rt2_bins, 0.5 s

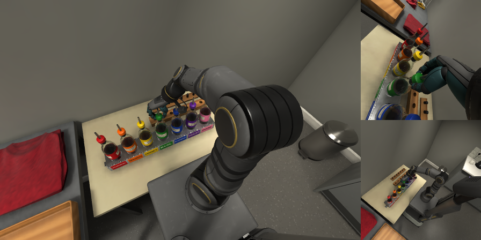R 374 52 218, 0 0 -100, 43 90 0, 21, tips 11 20 104, 17 54 105, 3 54 105. Base. Camera 4 128 732, 51 -24 -83, -43 -90 0

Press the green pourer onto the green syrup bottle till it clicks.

0 128 127 122 128 128 128 184 125 106 135 129 143 133 127 135 131 128 128 128
